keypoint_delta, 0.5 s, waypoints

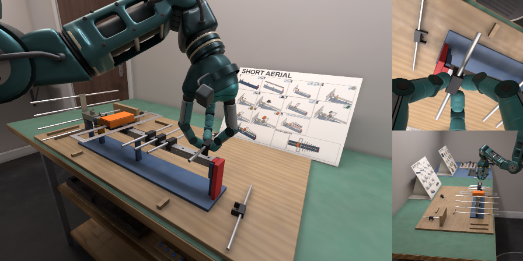R 29 162 344, 1 100 10, -78 -5 62, 14, tips 0 -19 152, 11 6 151, -12 7 151. Base. Camera 315, 2 38 93, 100 -5 0

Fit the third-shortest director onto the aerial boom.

R424514539528492520550496504t500512494i500495499m505490496 B500500500
